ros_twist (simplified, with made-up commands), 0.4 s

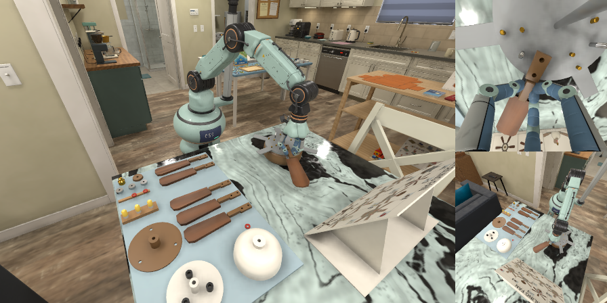R 583 108 87, 1 0 -100, 61 79 1, 8, tips 0 -19 145, 9 6 142, 0 6 144. Base. Camera 1032 -483 574, -70 43 -57, 53 85 0

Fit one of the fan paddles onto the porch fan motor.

twist: {linear: {x: 0.000, y: 0.000, z: -0.010}, angular: {x: 0.00, y: 0.00, z: 0.00}}
gripper: {position: 0.023}
thumb: {thumb_x: 0.000, thumb_y: 0.000, thumb_z: 0.000}
index: {index_x: 0.000, index_y: 0.000, index_z: 0.000}
middle: {middle_x: 0.000, middle_y: 0.000, middle_z: 0.000}
cmd_vel: {linear: {x: 0.000, y: 0.000}, angular: {z: 0.000}}
